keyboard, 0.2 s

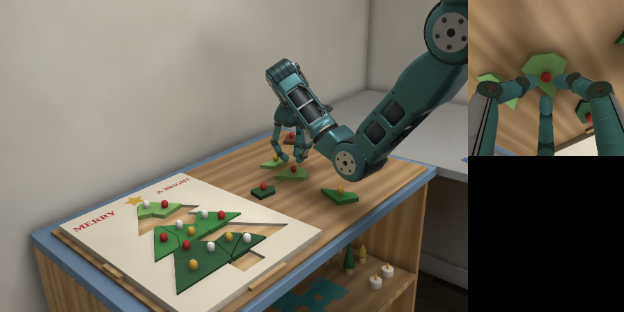R 129 496 1164, 0 100 0, -44 0 -90, 25, tips 0 -21 153, 18 10 153, -18 10 153. Base. Camera 566, -2 39 92, 100 6 0

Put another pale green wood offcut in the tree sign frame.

> a1 f13 x1
